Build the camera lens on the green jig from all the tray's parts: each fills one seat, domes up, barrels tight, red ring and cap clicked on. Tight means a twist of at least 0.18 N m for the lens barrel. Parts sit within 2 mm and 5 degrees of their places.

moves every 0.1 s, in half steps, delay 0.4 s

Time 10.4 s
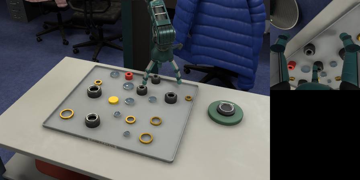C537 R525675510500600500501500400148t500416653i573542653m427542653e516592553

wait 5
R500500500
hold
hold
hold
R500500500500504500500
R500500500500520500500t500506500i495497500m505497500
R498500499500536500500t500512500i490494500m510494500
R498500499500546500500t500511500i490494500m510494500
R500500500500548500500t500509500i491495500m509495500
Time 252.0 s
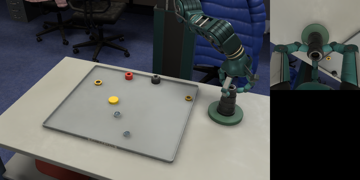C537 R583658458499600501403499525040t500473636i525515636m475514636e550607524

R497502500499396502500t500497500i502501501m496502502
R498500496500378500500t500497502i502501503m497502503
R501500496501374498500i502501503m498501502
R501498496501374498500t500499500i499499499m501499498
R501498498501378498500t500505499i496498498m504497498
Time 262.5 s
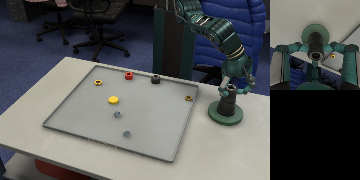C537 R583659458500600501409499543039t500474637i526515635m476514636e550609527

Rt500495502i503502502
Rt500498501
R498500499500474500500t500500501i500500499
R497500500502426501500i500500499
R497500500500390500500
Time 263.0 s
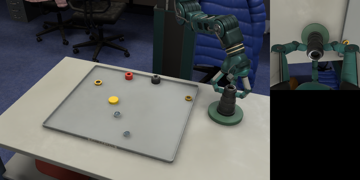C537 R583658459501600500446500584050t500467638i529517639m471517638e552614534

R498500499500376500500
R500500497501376498500
R501498496501376498500
R502498497501378498500t500505498i495497499m505497498
R501498498501382498500
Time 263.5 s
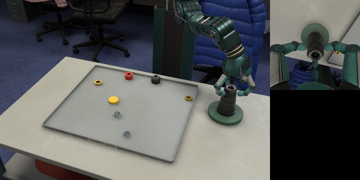C537 R583659459499600500415499552051t500466639i530517638m470517639e550611530

R502498501501418498500t500504498i496497498
R502498501501504498500m498501500
R500500500500578500500i498499499
R499500502500614500500i499500500
R498500503500622500500t500504500
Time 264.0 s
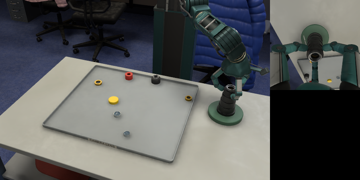C537 R583659458500600500419500441043t500470637i526515638m474515637e552596513

R499502504500624500500t500504499i496498498m504498499
R500502503499624502500t500507497i490494495m510494496
R500502503499626502500t500510494i485491490m515492492
R499500504497614500500t500510494i484491490
R500498503497570500500i485491491
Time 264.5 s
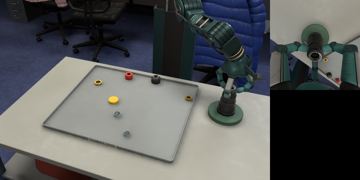C537 R583658458500600501401500512043t500472637i525515637m472516638e550605522

R500498503497528500500t500510495m511494494
hold
hold
Rt500507496i489494494m508496496
Rt500502499i496498499m503499499
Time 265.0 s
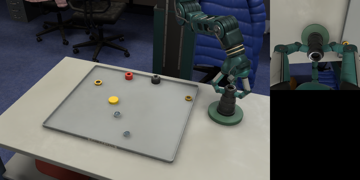C537 R583659458500600501445500584039t500474636i525514636m476514636e552614534

Rt500499500i501500500m499500500
Rt500498500
Rt500498500i501501500m498501500
R500500503t500498500i502501500m498501500
Rt500497501i503502502m496502502
Rt500497502m498501502
Rt500498501
Rt500498501
R500500500500488500500
